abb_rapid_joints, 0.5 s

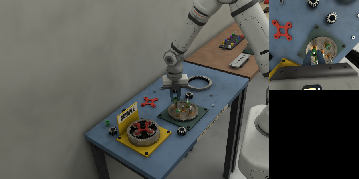R joints 12 29 121 0 31 55, 495 -91 77, -1 0 -100, -92 -40 1, 19. Torso joints 538. Base. Camera 143 881 814, 42 -73 -54, -89 -44 -11
MoveAbsJ [11.7,28.8,120.7,-0.4,30.9,55.2], vmax, fine, tool0;
g_MoveTo 19.5;
Set_torso [538.2];
Set_base [0.0,0.0,0.0];

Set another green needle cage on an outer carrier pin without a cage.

MoveAbsJ [11.7,32.4,121.0,-0.5,27.0,55.3], vmax, fine, tool0;
g_MoveTo 16.6;
